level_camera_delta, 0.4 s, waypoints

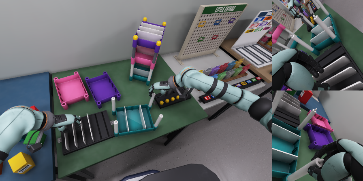R 153 535 389, -8 100 -1, -95 -7 30, 4, tips 16 34 101, 20 57 104, 4 45 99. L -209 550 206, 0 100 0, -79 0 -61, 22, tips 12 -22 105, 18 -56 105, 4 -57 105. Base. Camera 1437, 8 79 61, 99 -11 0

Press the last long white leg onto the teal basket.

R500498501500500499501t500499500i500501500m500501500 L493501511501495499525t500514500i500486500m500486500 B500500500
